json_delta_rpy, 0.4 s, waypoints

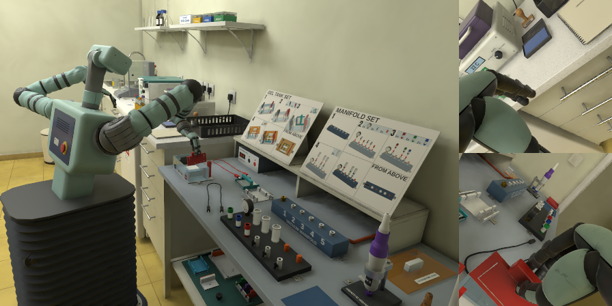R 473 -150 133, 6 -29 -95, -24 -93 27, 9, tips 14 29 103, 18 52 106, 3 50 105. L 326 456 246, 0 0 -100, -100 0 0, 81, tips 13 10 103, 18 -89 104, 3 -90 105. Base. Camera -369 -1247 596, 66 69 -32, 73 -68 5

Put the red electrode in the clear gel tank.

{"right": {"position": {"x": -0.9, "y": 1.1, "z": -9.0}, "rotation": {"roll": -0.7, "pitch": 0.9, "yaw": 3.5}, "grip": 0.00, "thumb": {"thumb_x": 0.4, "thumb_y": 15.7, "thumb_z": -6.3}, "index": {"index_x": -0.3, "index_y": -6.5, "index_z": -2.0}, "middle": {"middle_x": 0.7, "middle_y": -7.6, "middle_z": -2.9}}, "left": {"position": {"x": -0.2, "y": 0.3, "z": -0.1}}, "base": {"forward": 0.0, "left": 0.3, "turn_left": 0.0}}
